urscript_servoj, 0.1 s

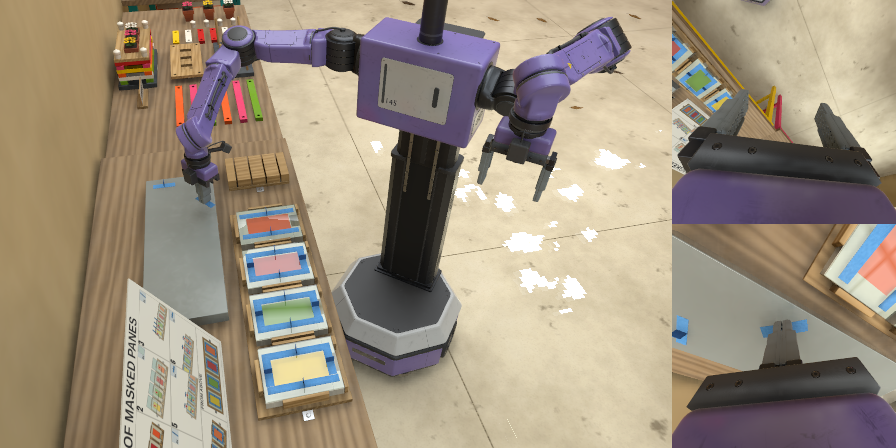R joints 92 72 71 90 -64 -87 52, 500 -450 56, 0 -1 -100, 16 99 -1, 0. L joints 155 35 30 76 -2 -117 54, 521 334 424, 0 0 -100, 0 100 0, 94. Torso joints 806. Base. Camera 1388 400 1054, -66 -32 -68, -46 89 2
servoj([1.6111, 1.2633, 1.2329, 1.5644, -1.1249, -1.5104, 0.9012]) # right
rq_move(254) # right
servoj([2.7137, 0.6102, 0.5225, 1.3207, -0.0397, -2.0387, 0.9415]) # left
rq_move(0) # left
set_torso([0.806])
set_base([0.000, 0.000, 0.0000])

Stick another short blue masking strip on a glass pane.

servoj([1.6383, 1.2311, 1.2034, 1.6301, -1.1312, -1.4999, 1.1839]) # right
